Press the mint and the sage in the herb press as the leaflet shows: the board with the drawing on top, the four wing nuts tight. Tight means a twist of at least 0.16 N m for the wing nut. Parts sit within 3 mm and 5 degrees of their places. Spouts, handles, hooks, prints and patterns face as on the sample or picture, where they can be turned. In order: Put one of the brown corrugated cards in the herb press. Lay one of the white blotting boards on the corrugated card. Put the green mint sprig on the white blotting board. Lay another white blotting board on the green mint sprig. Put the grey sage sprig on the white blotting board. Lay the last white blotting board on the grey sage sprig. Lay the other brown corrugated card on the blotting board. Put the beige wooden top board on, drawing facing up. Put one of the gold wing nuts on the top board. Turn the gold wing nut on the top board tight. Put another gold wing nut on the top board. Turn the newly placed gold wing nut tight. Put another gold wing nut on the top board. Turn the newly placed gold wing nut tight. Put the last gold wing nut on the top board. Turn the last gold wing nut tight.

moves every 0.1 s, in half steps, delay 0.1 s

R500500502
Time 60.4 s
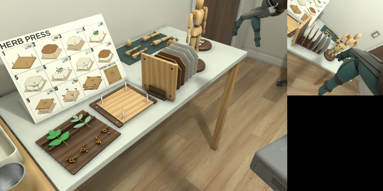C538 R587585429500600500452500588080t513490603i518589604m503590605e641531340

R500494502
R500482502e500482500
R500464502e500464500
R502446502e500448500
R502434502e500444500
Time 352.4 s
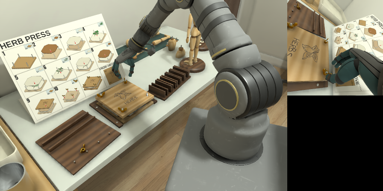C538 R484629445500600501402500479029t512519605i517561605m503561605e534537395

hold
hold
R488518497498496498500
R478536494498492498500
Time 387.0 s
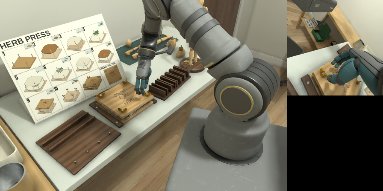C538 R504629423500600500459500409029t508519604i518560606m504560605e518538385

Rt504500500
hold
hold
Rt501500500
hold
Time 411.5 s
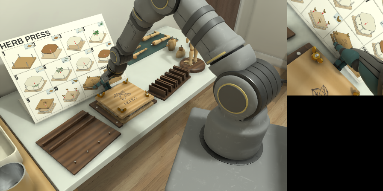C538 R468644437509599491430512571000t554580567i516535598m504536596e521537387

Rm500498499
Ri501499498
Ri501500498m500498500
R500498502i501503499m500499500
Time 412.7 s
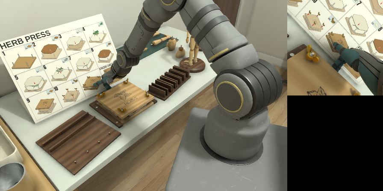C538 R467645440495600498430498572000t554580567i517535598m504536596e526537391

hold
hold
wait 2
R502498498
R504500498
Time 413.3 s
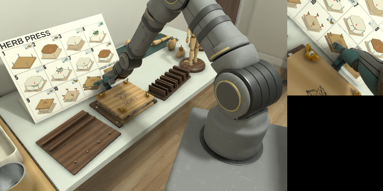C538 R467645440492600499431495572000t554580567i517535598m504536596e528538393

R508500499
R508500499
R508500497
R506500497
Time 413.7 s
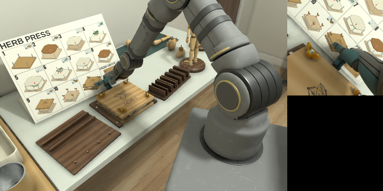C538 R468645440492600499431495572000t554580567i517535598m504536596e529537393

R504500496
hold
R502498498
hold
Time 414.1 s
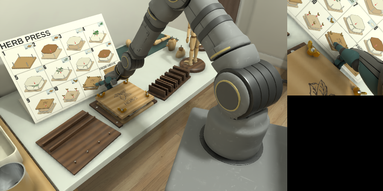C538 R469645440492600499431495572000t554580567i517535598m504536596e529537393

hold
R500500500
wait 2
R498500502
R498498504
R496498506496500498500
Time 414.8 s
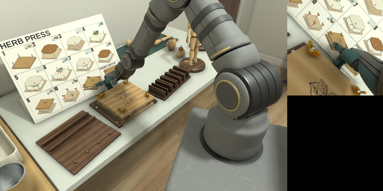C538 R469645440492600499431495572000t554580567i517535598m504536596e530537393

R495496508490498495500
R495498508481498490500
R497498508473496486500
R497498508467496481500
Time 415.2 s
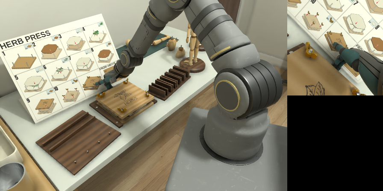C538 R469644440494600495430500571000t554580567i517535598m504536596e530538394

R499498508465496481500
R500498506467496481500
R502498502471496486500
R504500498481498490500
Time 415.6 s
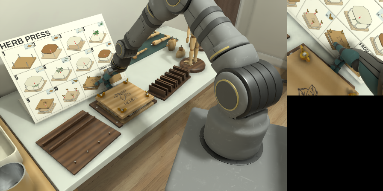C538 R469644441504597477430520568000t554580567i517535598m504536595e530541396

R506500497
R506500495496500498500
R504500494
R504500494
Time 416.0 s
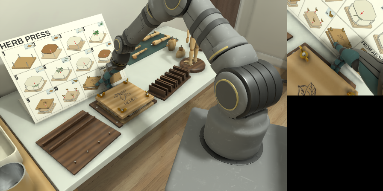C538 R470644440509595469430528566000t554580567i517535598m504536595e530543398

Ri500499499
hold
Ri499498498
hold
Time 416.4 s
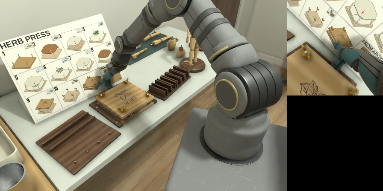C538 R470644440509594468430529565000t554580567i517535598m504536596e530543397

Ri500498498
hold
Ri500499500
R500498500502500498500i500499501
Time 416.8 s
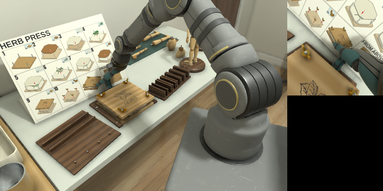C538 R470644440509594468430529565000t554580567i517534596m504536596e530543397

R500498500504500498500i500500501
R500500500506500497500
R500500498510500495500
R500500498513500493500
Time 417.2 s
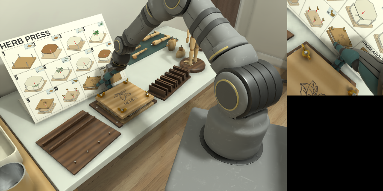C538 R470644440510595470430528566000t554580567i517535598m504536596e529542397

R500500498515498491500i500500499
R500500500515500493500
R500500500513500493500
R500500500510500495500
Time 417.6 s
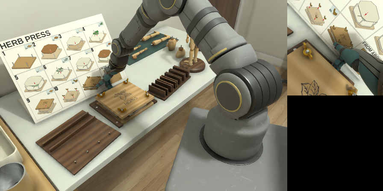C538 R471645440514596477431526568000t554580567i517535597m504536596e526541393

R500500498
hold
hold
hold
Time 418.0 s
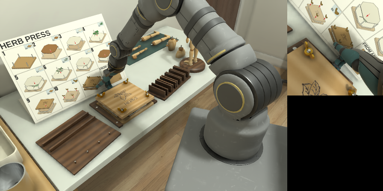C538 R471645440516597482432524569000t554580567i517535597m504536596e523540391

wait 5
R502498498
hold
hold
Ri500500501
Ri500499501
hold
Ri499498499
